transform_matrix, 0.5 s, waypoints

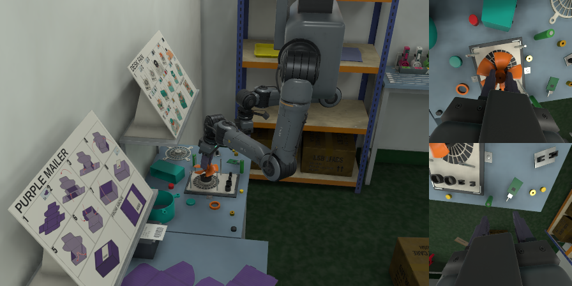R 226 -156 136, 0 0 -100, 32 -95 0, 54. L 374 -13 103, 20 -7 -98, -33 -94 0, 23. Base. Camera 101 1527 1134, 13 -85 -51, -99 -15 0
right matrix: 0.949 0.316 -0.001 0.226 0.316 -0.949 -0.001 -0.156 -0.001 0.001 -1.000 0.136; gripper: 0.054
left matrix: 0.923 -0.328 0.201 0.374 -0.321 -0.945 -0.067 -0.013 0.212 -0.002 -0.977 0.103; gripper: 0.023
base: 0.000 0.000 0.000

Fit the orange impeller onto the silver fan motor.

left matrix: 0.923 -0.327 0.201 0.374 -0.320 -0.945 -0.067 -0.013 0.212 -0.002 -0.977 0.096; gripper: 0.017
